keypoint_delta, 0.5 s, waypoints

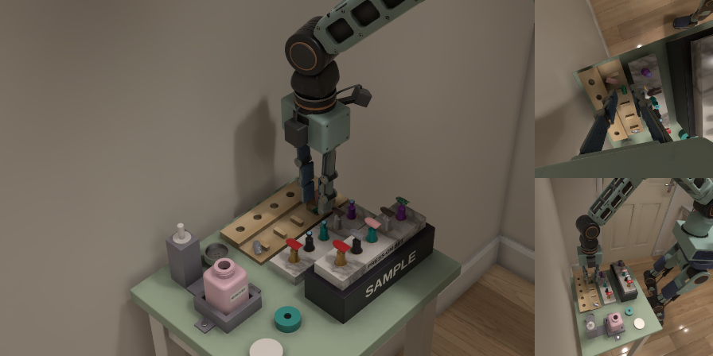R 43 939 1109, 0 100 0, 66 0 -75, 31. Base. Camera 990, -2 63 78, 100 4 0

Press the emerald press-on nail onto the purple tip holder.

R501500500514500484485500517 B500500500
